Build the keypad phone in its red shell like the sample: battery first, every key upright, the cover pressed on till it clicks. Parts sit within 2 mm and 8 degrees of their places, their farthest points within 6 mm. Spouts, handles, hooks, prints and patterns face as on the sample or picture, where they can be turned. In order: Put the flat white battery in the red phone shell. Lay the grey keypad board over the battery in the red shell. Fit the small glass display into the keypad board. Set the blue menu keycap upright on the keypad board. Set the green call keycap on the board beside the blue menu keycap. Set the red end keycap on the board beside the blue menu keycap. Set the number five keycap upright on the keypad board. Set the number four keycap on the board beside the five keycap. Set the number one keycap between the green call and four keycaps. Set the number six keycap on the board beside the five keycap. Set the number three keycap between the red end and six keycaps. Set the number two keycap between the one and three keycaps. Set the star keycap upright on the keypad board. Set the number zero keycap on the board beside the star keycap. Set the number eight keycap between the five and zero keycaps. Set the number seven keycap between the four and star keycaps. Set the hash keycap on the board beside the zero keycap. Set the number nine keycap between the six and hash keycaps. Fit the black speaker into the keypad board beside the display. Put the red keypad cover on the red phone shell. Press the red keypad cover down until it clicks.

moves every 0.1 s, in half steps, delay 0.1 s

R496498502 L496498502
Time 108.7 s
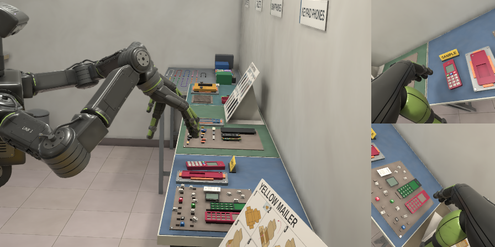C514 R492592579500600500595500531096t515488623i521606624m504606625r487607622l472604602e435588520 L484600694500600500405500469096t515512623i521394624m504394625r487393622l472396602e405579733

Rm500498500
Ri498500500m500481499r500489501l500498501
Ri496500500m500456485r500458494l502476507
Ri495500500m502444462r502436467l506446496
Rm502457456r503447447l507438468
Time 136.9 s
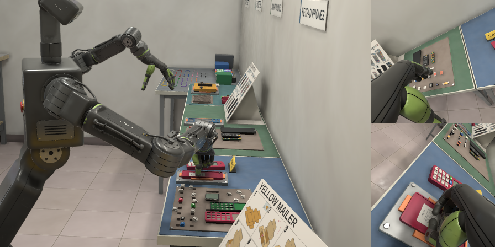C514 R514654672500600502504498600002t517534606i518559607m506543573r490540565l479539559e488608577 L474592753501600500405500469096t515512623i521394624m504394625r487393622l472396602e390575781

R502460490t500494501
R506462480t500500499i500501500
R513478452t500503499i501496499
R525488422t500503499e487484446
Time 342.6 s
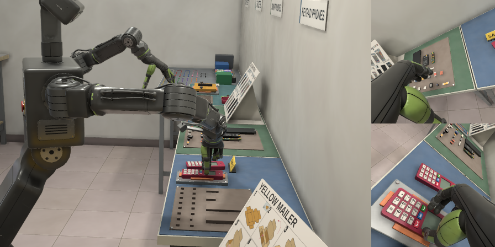C514 R521648672499600501505499600033t515523624i524572625m506572625r490541564l479539558e496572583 L475592754500600500405500469096t515512623i521394624m504394625r487393622l472396602e390575781

R496488498t500498500r500500502l500500501
hold
Rr500499501l500500501
hold
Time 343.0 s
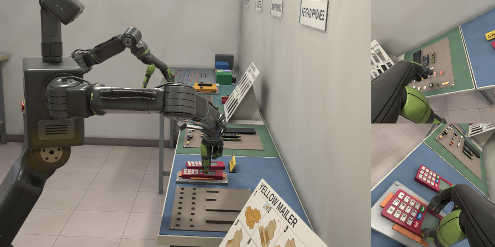C514 R521646672499600501505499600035t515521624i524572625m506572625r490540566l479539559e496571582 L474592754501600500405500469096t515512623i521394624m504394625r487393622l472396602e389575781

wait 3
R498490498
R500478498t500494500i500506500m500506500
R500460498t500482500i500518500m500518500
R504448498t500479500i500521500m500522500
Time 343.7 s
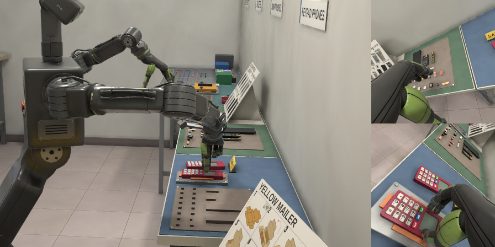C514 R521644672499600501505499600037t515520624i524573625m506573625r490540566l479539559e496570582 L474592754500600500405500469096t515512623i521394624m504394625r487393622l472396602e389575781

R516442496i500516500m500516500
R530438496e498480504
R542436495e500482512
R544438497e500486514
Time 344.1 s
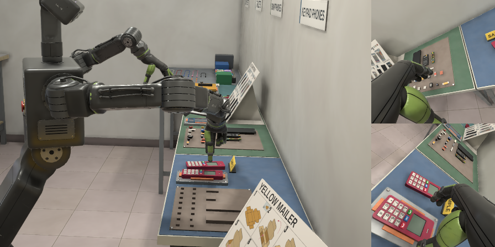C514 R525632671499600501505499600078t515500625i524594625m506594625r490540566l479539559e495566581 L474592754500600500405500469096t515512623i521394624m504394625r487393622l472396602e389575781

R532452498
R516472498
hold
R500496496
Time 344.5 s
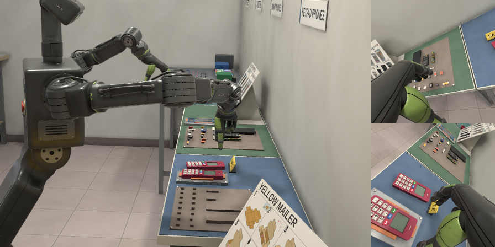C514 R532622671499600501505499600080t515499624i524594625m506594625r490540566l479539559e495563583 L474592754500600500405500469096t515512623i521394624m504394625r487393622l472396602e390575781

hold
hold
hold
hold
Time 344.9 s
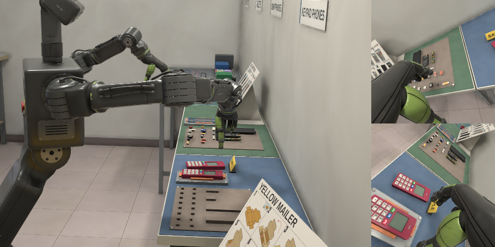C514 R532622671499600501504499600080t515499624i524594625m506594625r490540566l479539559e495563583 L474592754500600500405500469096t515512623i521394624m504394625r487393622l472396602e390575781

hold
hold
hold
R498498498
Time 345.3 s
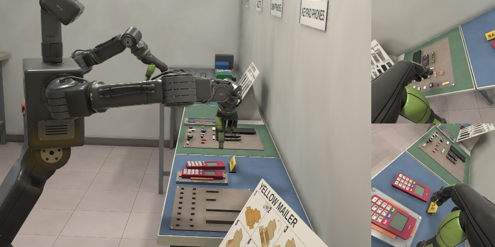C514 R532622671499600501505499600080t515499624i524594625m506594625r490540566l479539559e495563583 L474592754500600500405500469096t515512623i521394624m504394625r487393622l472396602e390575781

done
